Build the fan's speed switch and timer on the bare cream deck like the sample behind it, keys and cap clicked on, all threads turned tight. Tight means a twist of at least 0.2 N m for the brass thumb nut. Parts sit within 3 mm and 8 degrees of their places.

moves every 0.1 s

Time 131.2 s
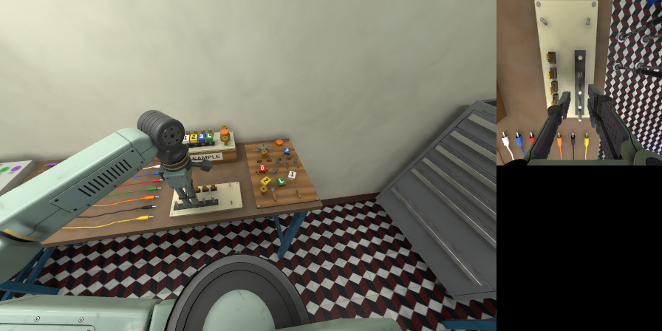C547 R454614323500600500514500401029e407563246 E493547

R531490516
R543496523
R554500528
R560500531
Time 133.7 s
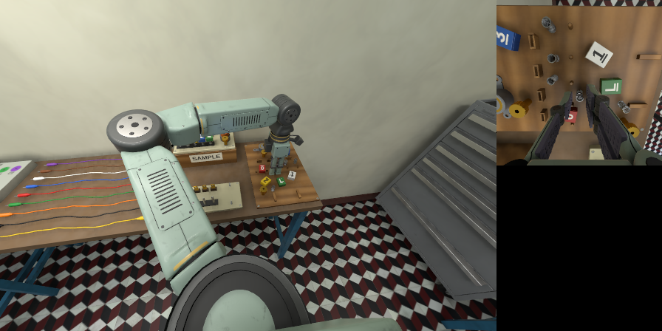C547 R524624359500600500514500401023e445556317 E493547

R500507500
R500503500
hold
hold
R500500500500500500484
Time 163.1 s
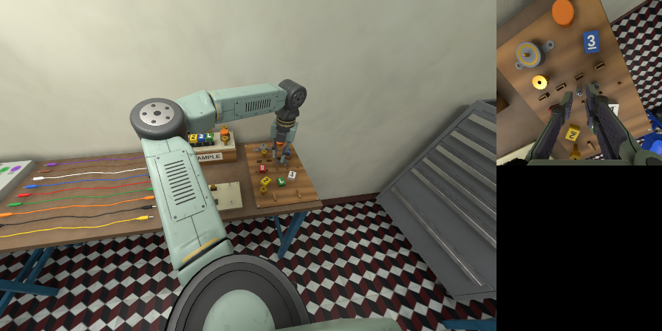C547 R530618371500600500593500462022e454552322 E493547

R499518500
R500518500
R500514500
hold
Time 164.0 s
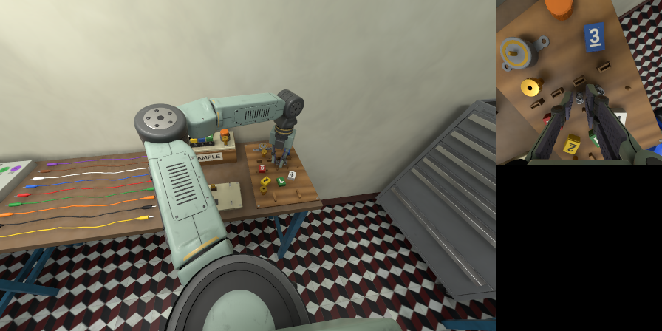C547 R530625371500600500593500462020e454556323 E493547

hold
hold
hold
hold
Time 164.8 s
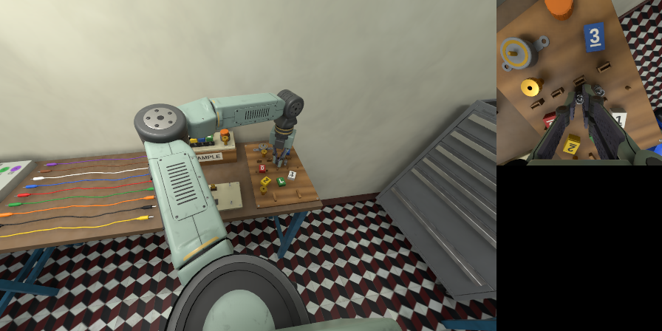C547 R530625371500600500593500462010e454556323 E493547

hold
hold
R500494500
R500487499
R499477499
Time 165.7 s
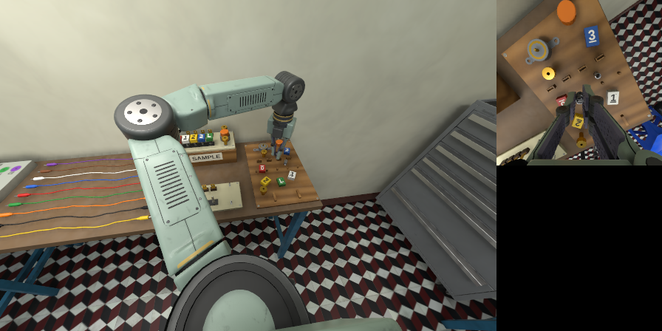C547 R525610368500600501590500456010e451549319 E493547

R461494473499517500500
R453499468499521500500
R448501464499523500500
R446501462499524500500
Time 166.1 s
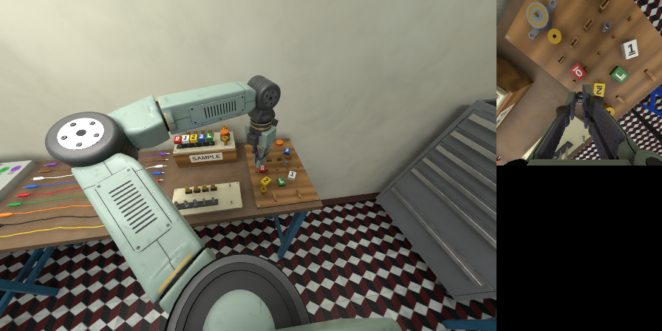C547 R505610354501600501573500431010e433550305 E493547

R445501461499524501500
R445501462499524501500e460517447
R444501461499525501500e463521443
R445500462499524500500
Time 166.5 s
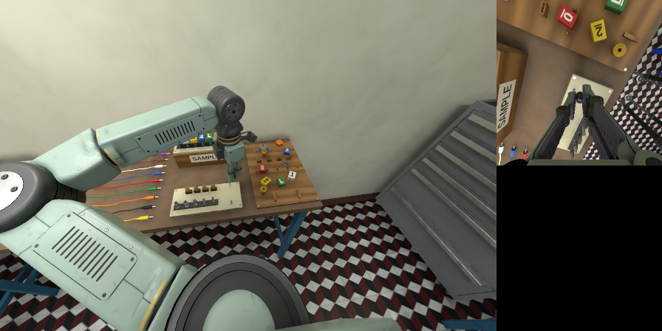C547 R483610339500600501545501411010e416557283 E493547

R446500462499524500500
R453500467499521501500e482514443
R461501472499518501500e491499449
R472503481499513501500e496496463
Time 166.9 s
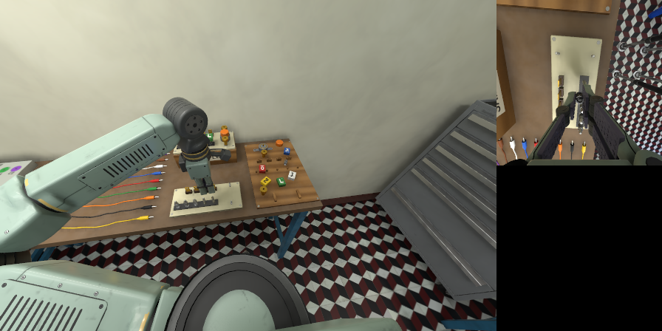C547 R464610326500600501519501402010e408562258 E493547

R483505489499507500500e498501479
R492508495499503500500
R497510498
R500507499
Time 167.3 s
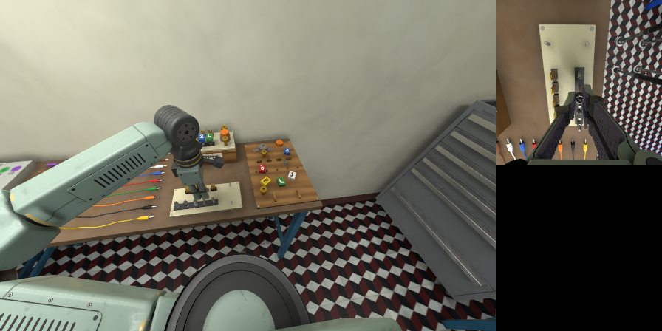C547 R461613324500600500514500401010e407563253 E493547

R500503500
hold
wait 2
R500501500500501500500
R500503500
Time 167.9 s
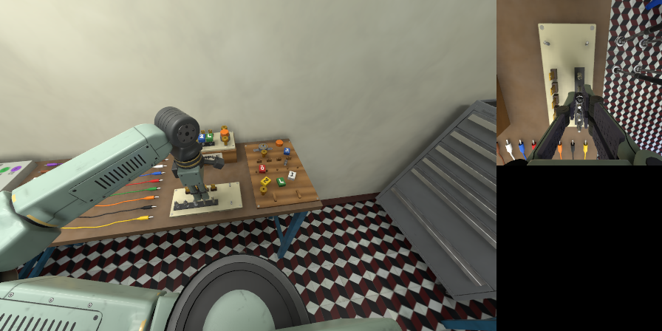C547 R461614324500600500514500401010e407564252 E493547

R500509500
R500514500
R500518500
R500518500
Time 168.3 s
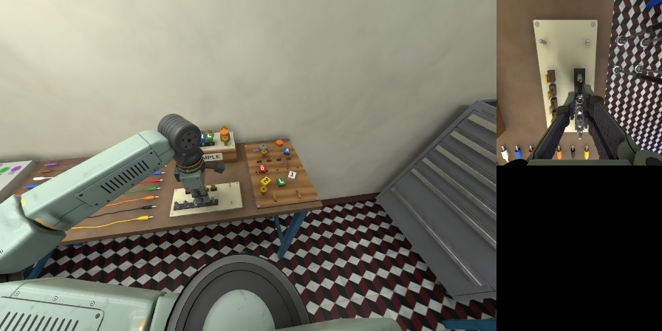C547 R461619324500600500514500401010e407566252 E493547

R500514500
R500509500
R500504500
hold
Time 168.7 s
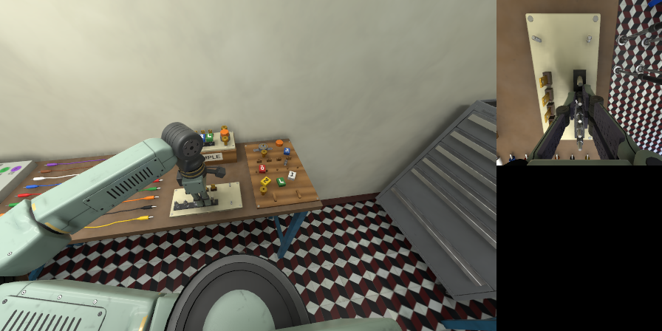C547 R461623324500600500514500401010e406568252 E493547

hold
R500500500500500500513
hold
hold
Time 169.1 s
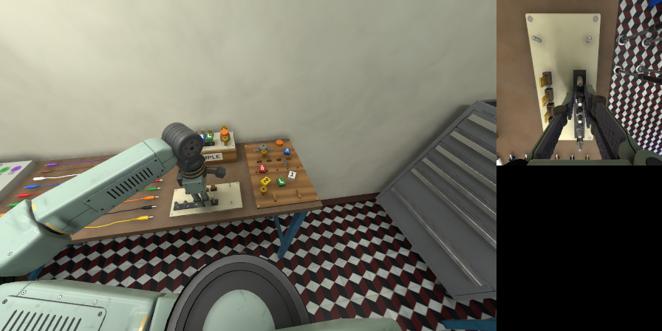C547 R461623324500600500514500401020e406568252 E493547

hold
hold
hold
R500494500
R500487500
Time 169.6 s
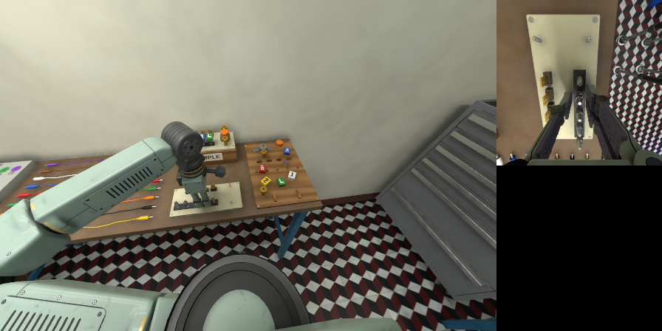C547 R461621324500600500514500401024e407568252 E493547

R501478501500501500500
R504475503500502500500
R511479507500506500500
R519487512500511500500
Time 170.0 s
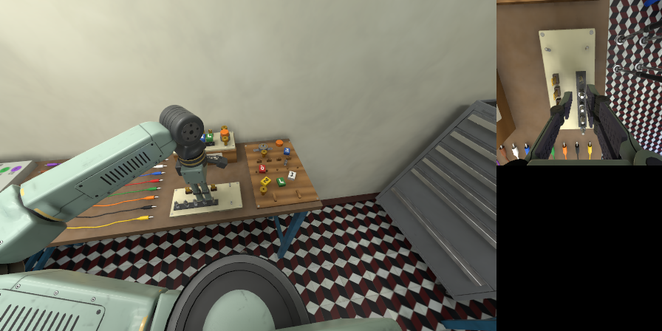C547 R464613326500600500508500400024e407563255 E493547

R531495519500518500500
R541499526500524500500
R549500531500529500500
R555500534500532500500
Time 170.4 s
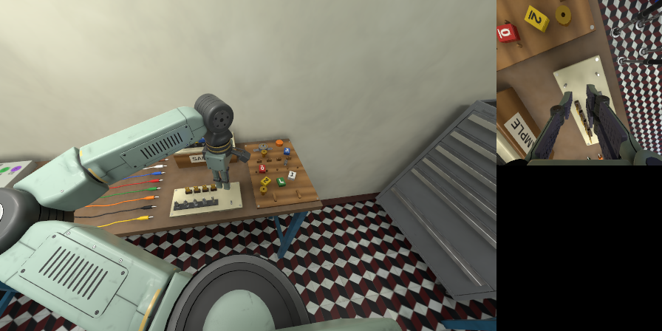C547 R482612337500600500472500404024e412562275 E493547

R558500536500534500500
R557500536500533500500
R558500536501534499500
R558501536501534499500
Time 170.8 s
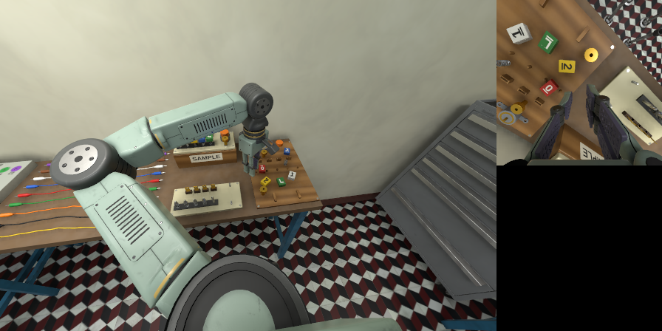C547 R506612351500600500430499428024e427562302 E493547

R558501536501534499500
R555500535501533500500
R553500533501531500500
R548501530500528500500
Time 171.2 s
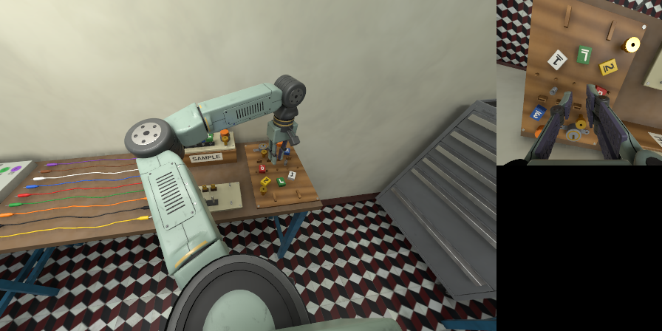C547 R528612365499600499406499466024e447563321 E493547

R537506524500522499500
R526510517501516499500
R513512510501509499500
R507512506
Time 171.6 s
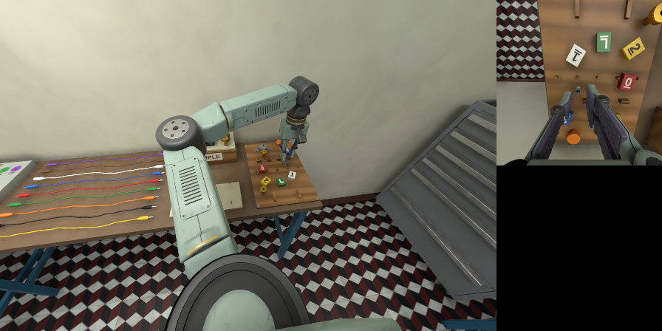C547 R538616371500600499401500486024e459565328 E493547

R502507502501501500500
R500503501
hold
hold
hold
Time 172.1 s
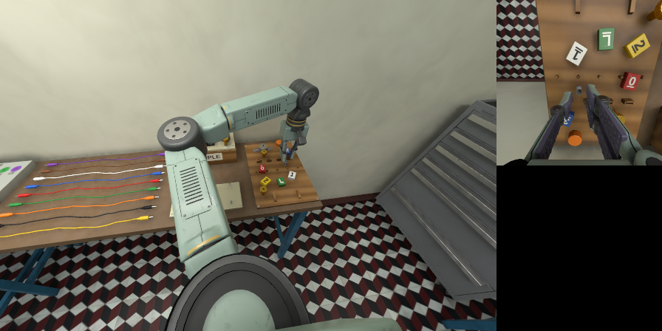C547 R538617372500600500401500486024e460566329 E493547

R500502500
R500505500
R500512500
R499517500
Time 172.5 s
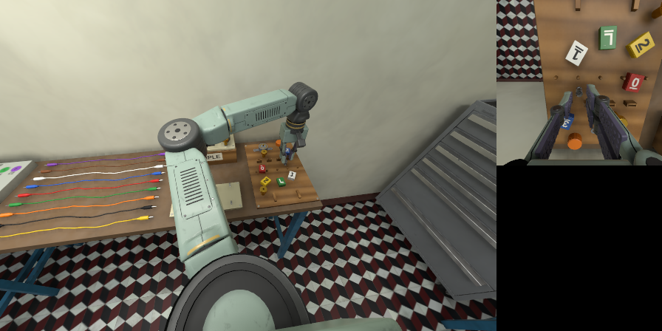C547 R538620372500600500401500486024e459567329 E493547

R499518500
R500513500
R500507500
hold
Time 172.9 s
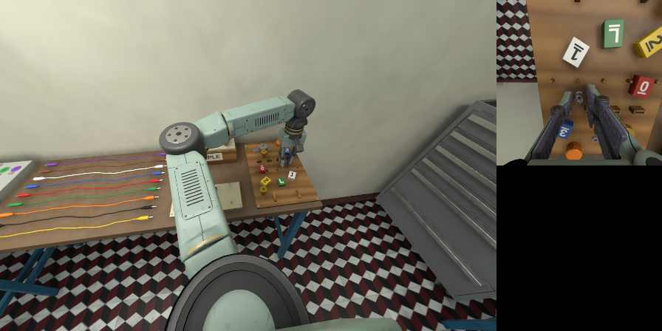C547 R538625372500600500401500486024e459570329 E493547

hold
hold
R501500499500500500484
hold
R500500500
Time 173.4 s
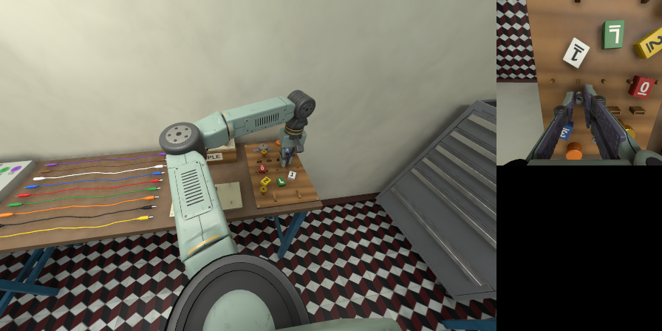C547 R538625371500600500401500486012e459570329 E493547

hold
hold
hold
R500500500500500500496
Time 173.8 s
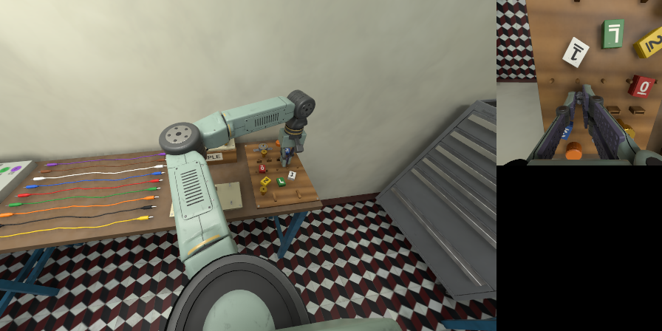C547 R538625371500600500401500486010e459570329 E493547

hold
hold
hold
R500500500500500500504
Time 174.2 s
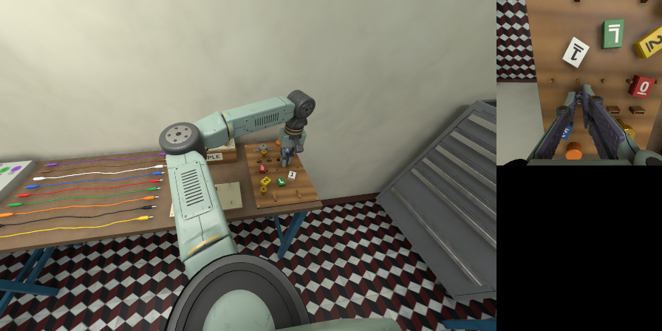C547 R538625371500600500401500486010e459570329 E493547

hold
hold
R500493500
R499485499
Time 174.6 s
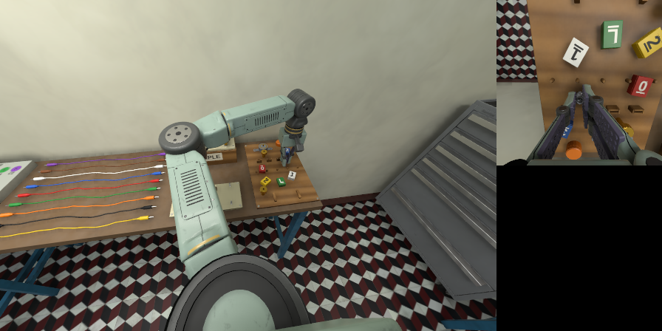C547 R538623371500600500401500486010e459570329 E493547

R495475496500497500500
R489469493500493500500
R478470485500486500500
R466477477500478500500
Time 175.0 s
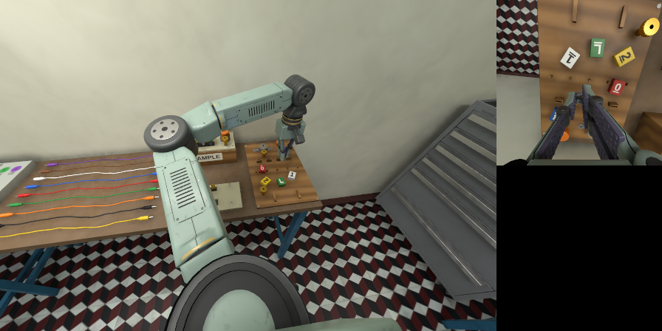C547 R532612367500600501404500472010e455564326 E493547

R454488469499470500500
R447496465499466499500
R443500462499463500500
R440500460499461500500e449499448
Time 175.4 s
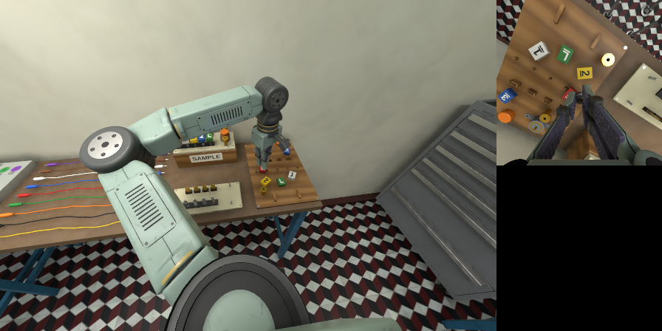C547 R510610353500600501428501430010e434561310 E493547

R442501461499462500500
R441501460499461500500
R441501460499461500500
R442500461499462500500
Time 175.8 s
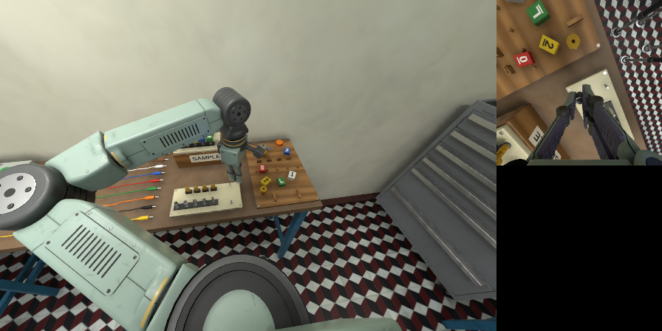C547 R486610337501600501475501403010e416560285 E493547

R449501466499467500500
R456501470499471500500
R469502479499480501500
R480504487499487501500
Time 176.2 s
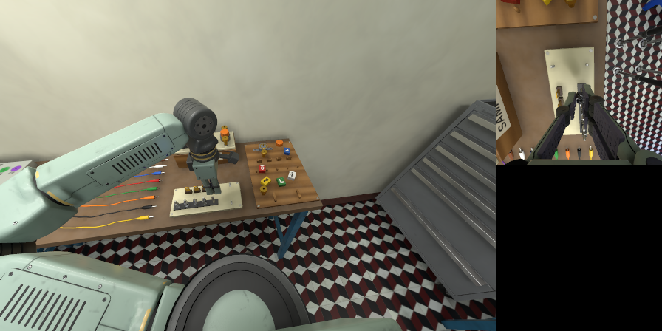C547 R470610326500600501510501401010e409560262 E493547

R491508494
R496510498
R499507500500500500500
R500503500
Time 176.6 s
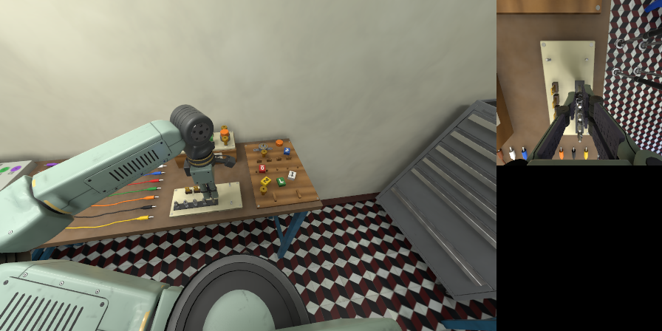C547 R469613325500600500514500401010e408562259 E493547

hold
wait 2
R500501500
R500503500500499500500
R500509500
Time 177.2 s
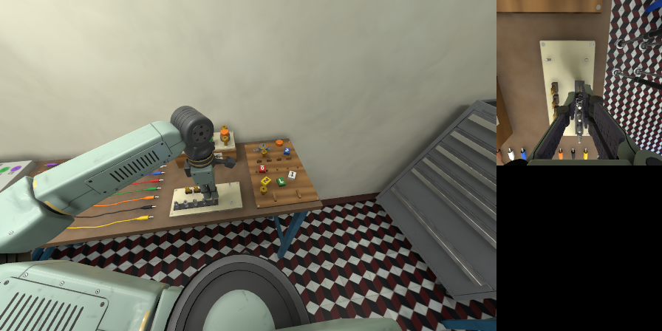C547 R469614325500600500514500401010e408562259 E493547

R500515500
R500518500
R500518500
R500515500
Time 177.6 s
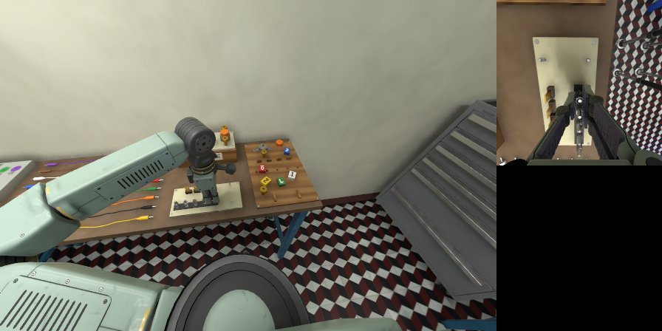C547 R469621325500600500514500401010e408565259 E493547

R500510500
hold
hold
hold
R500500500500500500536
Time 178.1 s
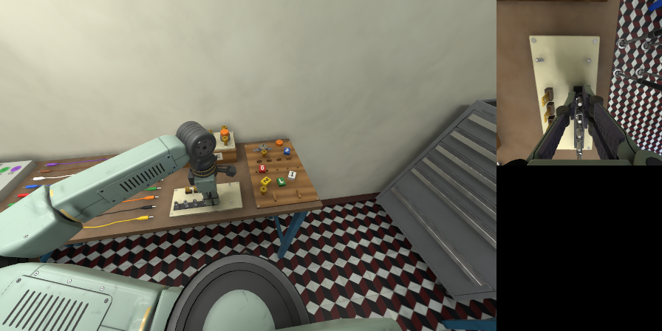C547 R469623325500600500514500401010e407566259 E493547

hold
hold
hold
hold
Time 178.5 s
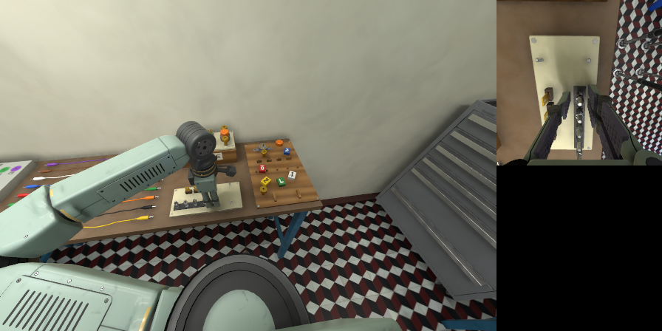C547 R469623325500600500514500401034e407566259 E493547

hold
hold
hold
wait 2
R500494500
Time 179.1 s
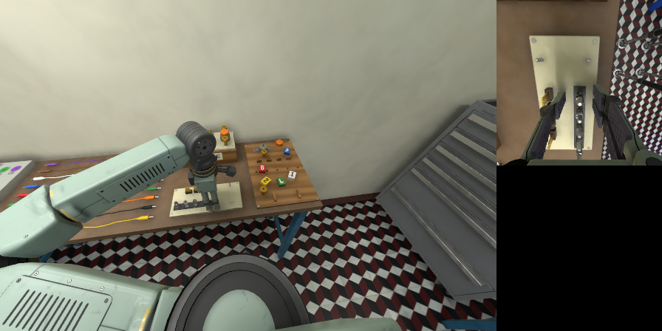C547 R469623325500600500514500401046e407566259 E493547

R500487500
R502479501
R505475504500501500500
R514479512500502500500
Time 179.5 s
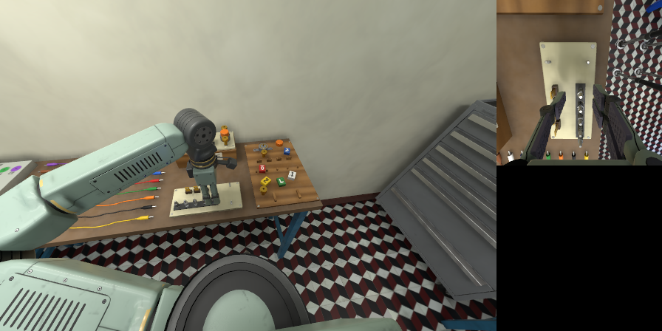C547 R470614326500600500514500401046e408562260 E493547

R524487521500503500500
R537495531500505500500
R546498539500506500500
R549500542500506500500
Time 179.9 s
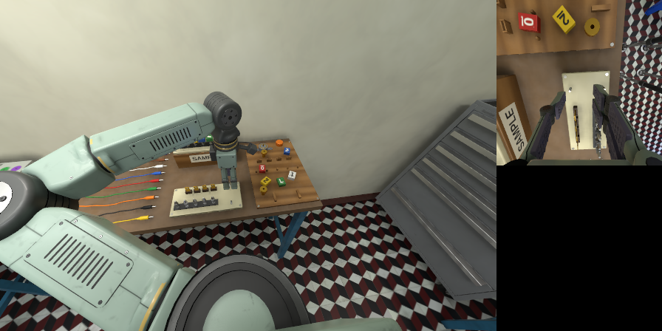C547 R486612339500600500507500400046e415558279 E493547

R550500542500506500500
R551500543501506499500
R549502542501506499500
R543509537501505500500
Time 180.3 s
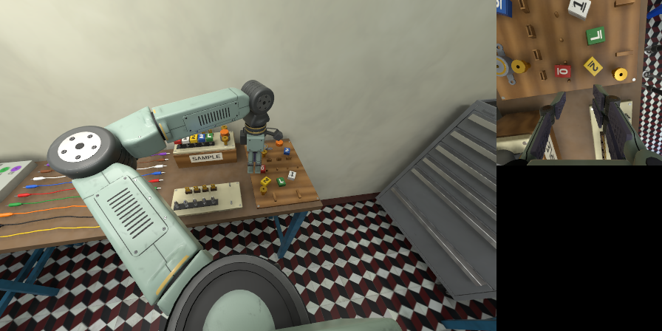C547 R506612357500600499498499400046e430556304 E493547

R535516530501505500500
R522518519
R510516509
R502509503
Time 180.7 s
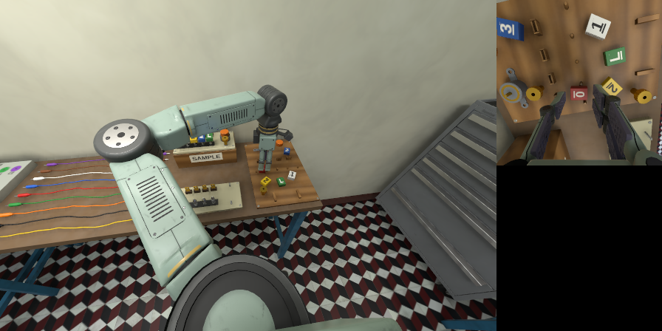C547 R515619363500600500495500400046e439559314 E493547

R500504501
hold
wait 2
R499501500
R499504499
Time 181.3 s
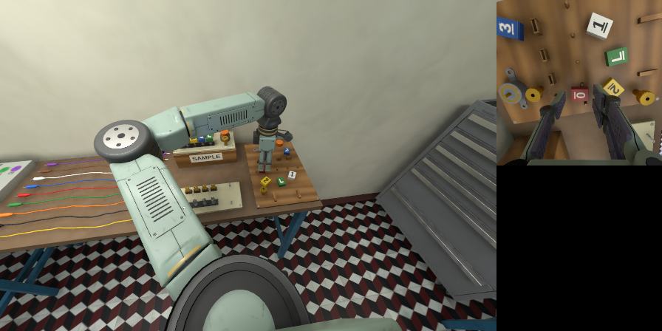C547 R514619363500600500495500400046e439559314 E493547

R499510499
R500515500
R500515500
R500511500
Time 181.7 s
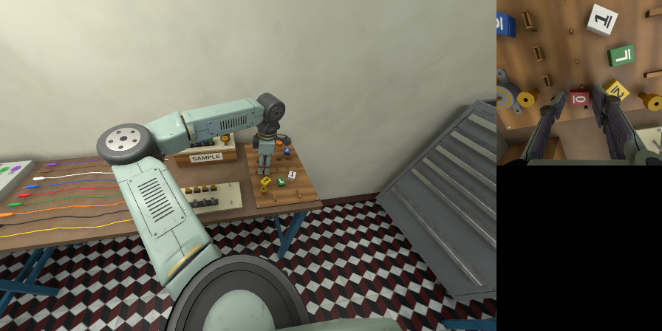C547 R514624363500600500495500400046e438562314 E493547

R500505500
hold
hold
hold
R500500500500500500476
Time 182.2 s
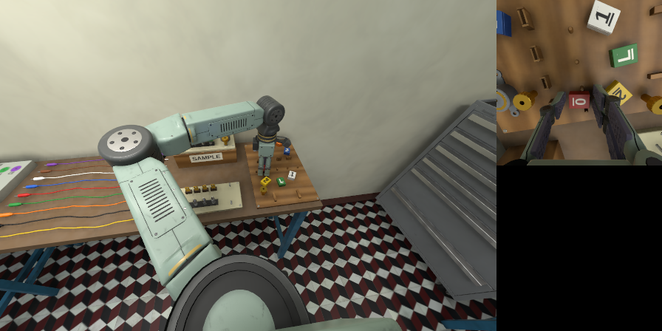C547 R514626363500600500495500400046e438562314 E493547

hold
hold
hold
hold
